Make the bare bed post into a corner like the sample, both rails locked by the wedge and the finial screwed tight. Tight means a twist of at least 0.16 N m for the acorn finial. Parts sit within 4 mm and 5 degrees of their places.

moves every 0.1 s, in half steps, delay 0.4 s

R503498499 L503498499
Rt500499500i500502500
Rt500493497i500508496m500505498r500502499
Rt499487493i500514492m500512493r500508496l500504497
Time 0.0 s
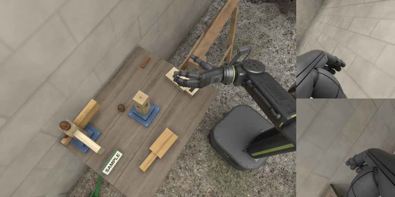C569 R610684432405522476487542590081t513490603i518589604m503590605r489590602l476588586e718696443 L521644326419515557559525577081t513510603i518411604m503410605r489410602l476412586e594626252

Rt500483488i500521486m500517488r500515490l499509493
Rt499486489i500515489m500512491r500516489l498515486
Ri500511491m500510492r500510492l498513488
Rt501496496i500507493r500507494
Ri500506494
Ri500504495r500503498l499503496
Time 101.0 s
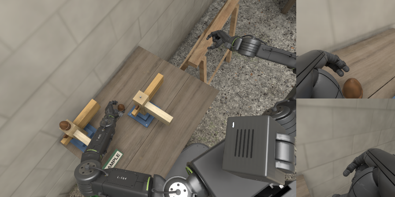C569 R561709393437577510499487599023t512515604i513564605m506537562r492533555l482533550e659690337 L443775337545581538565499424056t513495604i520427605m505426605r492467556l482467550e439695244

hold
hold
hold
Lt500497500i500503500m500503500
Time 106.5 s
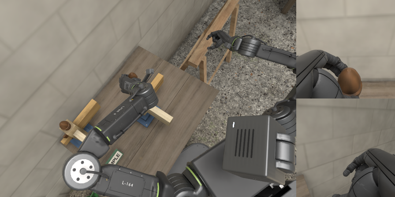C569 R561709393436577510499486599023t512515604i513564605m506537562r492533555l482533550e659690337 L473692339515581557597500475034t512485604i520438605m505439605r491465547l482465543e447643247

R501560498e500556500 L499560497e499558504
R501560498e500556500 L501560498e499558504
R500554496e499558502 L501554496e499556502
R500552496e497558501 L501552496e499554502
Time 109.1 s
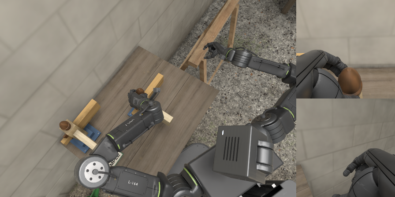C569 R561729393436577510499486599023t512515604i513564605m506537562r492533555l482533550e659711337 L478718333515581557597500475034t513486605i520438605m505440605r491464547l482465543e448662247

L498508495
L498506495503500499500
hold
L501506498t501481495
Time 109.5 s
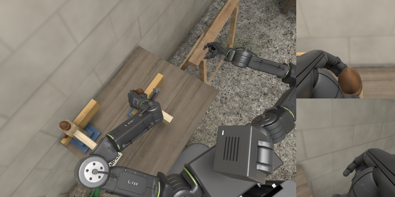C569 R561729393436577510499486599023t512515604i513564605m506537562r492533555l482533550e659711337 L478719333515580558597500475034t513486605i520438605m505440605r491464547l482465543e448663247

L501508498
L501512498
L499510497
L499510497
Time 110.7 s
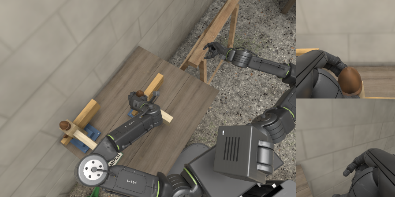C569 R561729393436577510499486599023t512515604i513564605m506537562r492533555l482533550e659711337 L478723333515579559597500475034t514485604i520438605m505440605r491464547l482465543e446666248

hold
Lt500481496
Lt500489498i499506499m500504498
Lt500498500i500501500m500501500
L499498497497500501500t500501500i500499500m500499500
Lt500501500i500498500m500498500
L501498498493498502500t500501500i500498500m500498500
L500494500483492504500t500502500i500497500m500497500
L502492501474488507500t500506500i500494500m500492500r500501502l500500501e537454536
L503490503467484506500r500502503l500501503e554436543
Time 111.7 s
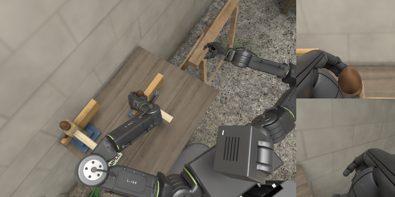C569 R561729393436577510499486599023t512515604i513564605m506537562r492533555l482533550e659711337 L478723333515580558597500475037t513488604i520437605m505439605r491464547l482465543e447665248

L503488503465484508500t499503500r500503504l501502504e564430545
L503488503465482506500t499500500r500501505l501501504e567436543
L501488503464482505500t499499500l500500503e567444542
L501488503464482503500r500499503l500500503e567452542
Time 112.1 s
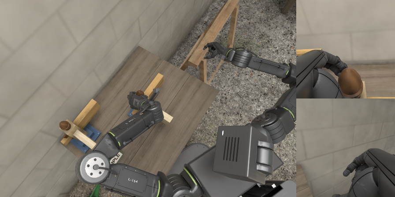C569 R561729393437577510499486599023t512515604i513564605m506537562r492533555l482533550e659711337 L477723333511586550598500479046t513491604i520432605m505433605r491465548l482465543e451659253

L499488502464484503500t500499500r500500502e567460542
L499490502464484503500e565466543
L499490502464484503500r500500501e564474545
L499490502463482501500e563482546
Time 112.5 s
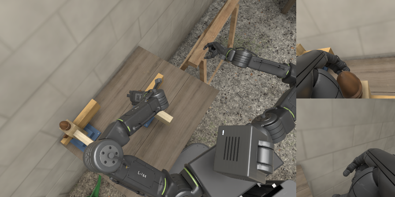C569 R561729393437577510499486599023t512515604i513564605m506537562r492533555l482533550e659711337 L478721333504595532599500489050t512493604i520430605m505430605r491466553l482467548e463649260

L499492502468484498500e555488541
L500494500479490498500
hold
L499498497
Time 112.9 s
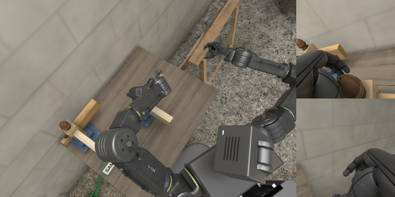C569 R561729393436577510499486599023t512515604i513564605m506537562r492533555l482533550e659711337 L477720334500599512600500499049t512492604i520430605m505430605r491466555l482467550e473644266

hold
hold
hold
hold
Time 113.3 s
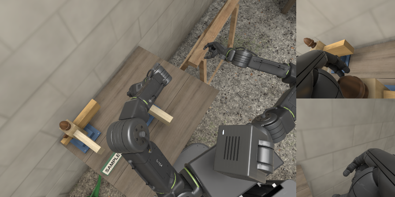C569 R561729393436577510499487599023t512515604i513564605m506537562r492533555l482533550e659711337 L477719334500600500600500505049t512492604i520430605m505430605r491466555l482467550e478643270

hold
L498500495
hold
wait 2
L501500498500504500500t500497500i500502500m500502500
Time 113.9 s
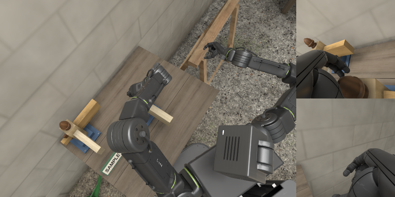C569 R561729393436577510499486599023t512515604i513564605m506537562r492533555l482533550e659711337 L477719334500600500600500505049t512492604i520430605m505430605r491466555l482467550e478643270

L501500498500508500500t500494500i500505500m500505500
L499498497500510500500m500505500
L499498497502512501500t500495500i500505500m500505500
L500498496502512501500t500501500i500505500m500505500
L500500496500518500500i500505500m500505500e498494488
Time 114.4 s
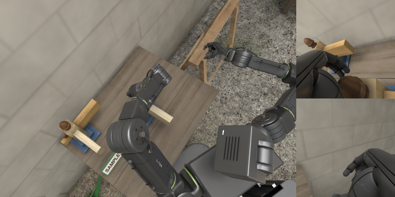C569 R561729393436577510499486599023t512515604i513564605m506537562r492533555l482533550e659711337 L477719334500600500600500504047t513491604i520431605m505431605r491466555l482467550e478643269

L497498497500550500500i500505500m500505500e486490469
L497498497500588500500i500505500m500505500
L500500496500618500500i500505500m500505500e410526422
L502500494501628498500t500498500i499501500m500501500e375564414
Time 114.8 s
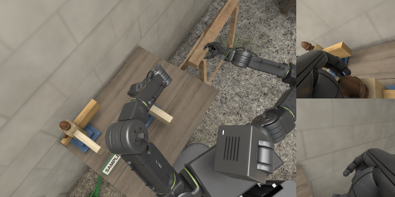C569 R561729393436577510499486599023t512515604i513564605m506537562r492533555l482533550e659711337 L477719334500600500600500497038t513488604i520438605m505438605r491466555l482467550e477643268

L501500496501630498500t500490499i499505498m500504498r500500499e370588414
L501500496501632498500t501482497i498510497m500508496r500500497l500500498
L501500496503632499500t502478496i499513497m500511496l501500498
L502500494503632499500
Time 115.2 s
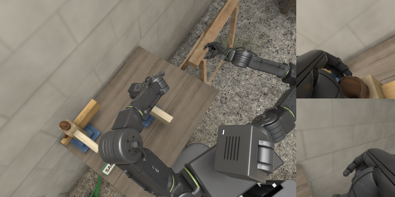C569 R561729393436577510499486599023t512515604i513564605m506537562r492533555l482533550e659711337 L477719334500600499586500450035t513489604i521441606m505442606r491466555l482467550e465646257

L500502494503632499500t501482496i499513497r500500498l501499498
L500502496501632498500i498514496m500513495r500500498
L500502496501632498500i498515496r500500498l500500498
L498502493501632498500r500500498l500500498e478576539
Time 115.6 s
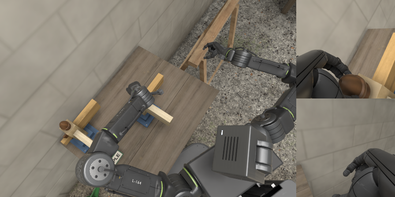C569 R561729393436577510499487599023t512515604i513564605m506537562r492533555l482533550e659711337 L477719334500600499527499404030t513483604i520440605m505441605r491466553l482467548e449660244

L498502493500632496500
L498502493500626496500t502484496r500499498l500500498e506542573
L497502492500590496500
L497502490499550497500
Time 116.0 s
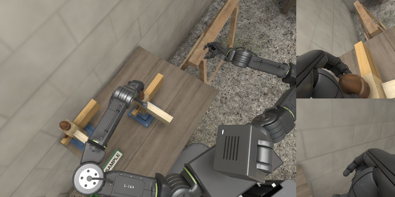C569 R561730393436577510499487599023t512515604i513564605m506537562r492533555l482533550e659711337 L477719334498600500453499412030t513482604i520439606m505440606r492466551l482467546e442674244

Lr500499498l500499499
hold
hold
L495502491498500499500
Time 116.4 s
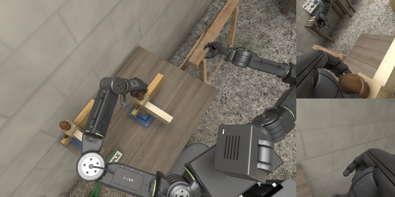C569 R561730393436577510499487599023t512515604i513564605m506537562r492533555l482533550e659711337 L478719334500600501409500459030t512482604i521439606m505440606r492465548l482467544e443679253

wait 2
L498498495500500500500
hold
Lt504484496r500499500l500499500
hold
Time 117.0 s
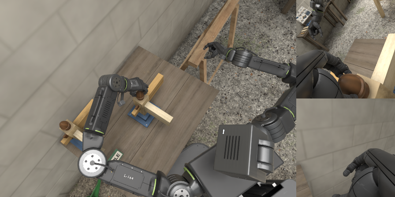C569 R561730393436577510499487599023t512515604i513564605m506537562r492533555l482533550e659711337 L478719334500600501408501461030t512482604i521439606m505440606r492464547l482466543e443679254

L496500494498498499500t503490498i498509498m500509497
L495500491498494499500t500498500i500502500m500501500r500501500l500501500
L495502491498476499500t500501500i500499500m500499500
L495502491497436501500t500502500i500499500m500499500
L496502494497398501500t500503500i500499500m500499500e496460438
L498502495498374499500t500503500i500499500m500499500
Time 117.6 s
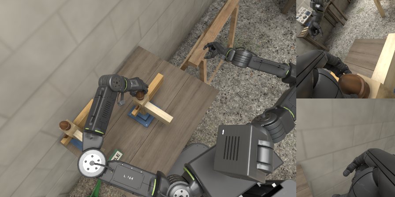C569 R561729393436577510499487599023t512515604i513564605m506537562r492533555l482533550e659711337 L478719334500600501408501461031t512482604i520438606m505439606r492464547l481465543e443679254

L500500496501366498500t500503500i499498499m500498499
L501498496501364498500
L503496497503364499500e537422498
L503496499503364499500m500499500r500500501l501500501e537440525
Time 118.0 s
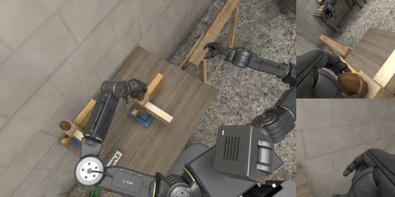C569 R561729393436577510499486599023t512515604i513564605m506537562r492533555l482533550e659711337 L477720334499600499444499417038t512485604i521433606m505435606r492465547l481466543e442674246

L502496501502362501500i500501500r500500503
L500498500502362501500t501501500r500501503l501501504
L500498500501362503500r500501506l500501503e580432587
L501498498501362503500m500501499r500501504e609418595
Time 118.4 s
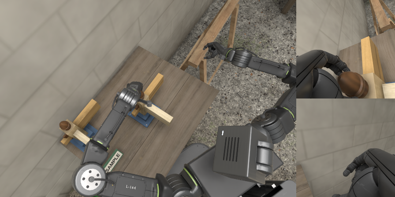C569 R561729393436577510499486599023t512515604i513564605m506537562r492533555l482533550e659711337 L477720333500600499508499400041t512486604i520433605m505434605r492465547l481466543e447662243

L501498498500362504500m500501499r500500504l500500501e638412597
L501496498500362504500m500501500l500500501e654422595
L501496498500378504500l500500501e633452583
L501494498500418504500l500500501
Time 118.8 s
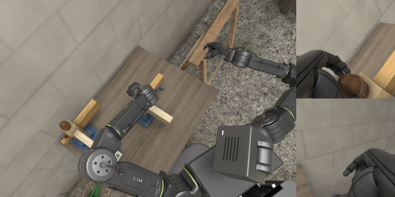C569 R561729393437577510499486599023t512515604i513564605m506537562r492533555l482533550e659711338 L477720333502600499576498435041t512488604i520433605m505434605r492466553l482467546e458652255

L499496497l500500501
Ll500500501
Ll501500502
hold
